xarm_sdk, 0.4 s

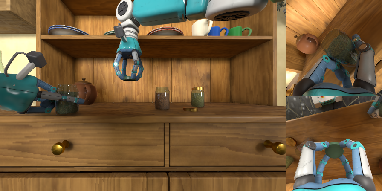R 521 28 975, 0 0 -100, 85 52 0, 39, tips 0 -26 122, 26 0 122, 0 27 122, -27 0 122. L 474 219 894, 91 -32 -25, -33 -95 2, 72, tips 0 63 125, -17 0 76, 0 -22 124, 11 0 98. Head -3 0. Camera 170 -4 911, 100 -5 0, -5 -100 0
right.set_servo_cartesian([521.1, 27.9, 974.5, -180.0, 0.2, 121.5])
right.set_gripper_position(265)
right.move_thumb(0.0, -25.7, 121.6)
right.move_index(26.2, 0.0, 121.9)
right.move_middle(0.0, 27.0, 121.7)
right.move_ring(-26.6, 0.0, 121.9)
left.set_servo_cartesian([474.3, 219.2, 894.3, 176.3, -75.7, -15.5])
left.set_gripper_position(484)
left.move_thumb(0.0, 63.2, 125.0)
left.move_index(-17.3, 0.0, 76.3)
left.move_middle(0.0, -22.0, 123.6)
left.move_ring(11.4, 0.0, 98.4)
head.move(-2.6, -0.1)

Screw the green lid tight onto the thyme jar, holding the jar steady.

right.set_gripper_position(164)
right.move_thumb(0.0, 7.0, 100.8)
right.move_index(-17.7, 0.0, 88.0)
right.move_middle(0.0, -17.0, 88.7)
right.move_ring(17.4, 0.0, 87.9)
left.set_servo_cartesian([474.4, 219.5, 894.3, 176.3, -75.7, -15.5])
left.set_gripper_position(130)
left.move_thumb(0.0, 27.2, 122.2)
left.move_index(-17.2, 0.0, 79.2)
left.move_middle(0.0, 0.1, 116.1)
left.move_ring(14.2, 0.0, 95.5)
head.move(-2.6, 0.0)
